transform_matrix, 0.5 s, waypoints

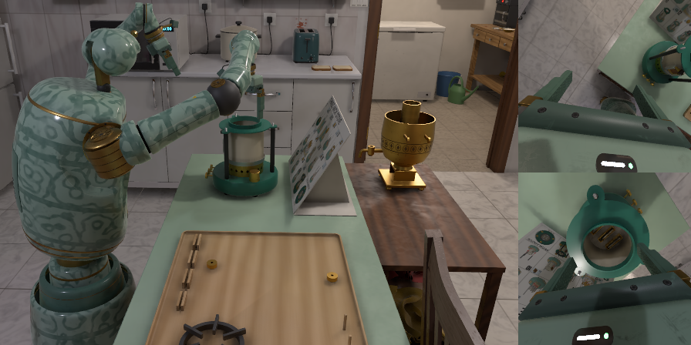R 566 8 263, 1 0 -100, -49 87 0, 110. L 415 342 346, 42 0 -91, -1 -100 0, 110. Base. Camera 41 -1369 705, 35 84 -41, 92 -38 1
right matrix: -0.870 -0.493 0.009 0.566 -0.493 0.870 0.000 0.008 -0.008 -0.005 -1.000 0.263; gripper: 0.110
left matrix: 0.906 -0.010 0.423 0.415 -0.009 -1.000 -0.003 0.342 0.423 -0.001 -0.906 0.346; gripper: 0.110
base: 0.000 0.000 0.000

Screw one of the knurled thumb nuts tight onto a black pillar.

right matrix: -0.818 -0.576 0.011 0.540 -0.576 0.818 -0.004 -0.104 -0.007 -0.009 -1.000 0.257
left matrix: 0.906 -0.010 0.422 0.415 -0.010 -1.000 -0.002 0.342 0.422 -0.002 -0.906 0.346
